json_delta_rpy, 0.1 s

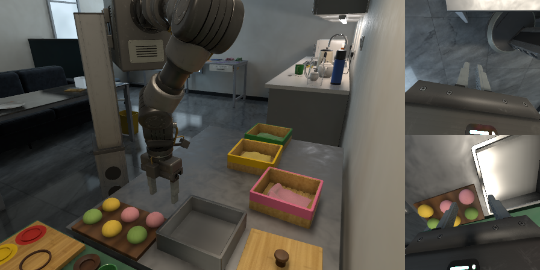R -1 -466 115, 0 0 -100, 56 -83 0, 70. L 329 330 222, -1 0 -100, -90 -44 1, 16. Base. Camera -142 -1082 548, 36 85 -38, 92 -40 -1

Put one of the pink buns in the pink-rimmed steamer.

{"right": {"position": {"x": -7.5, "y": 3.6, "z": -2.3}, "rotation": {"roll": 0.2, "pitch": 0.1, "yaw": 1.5}}}
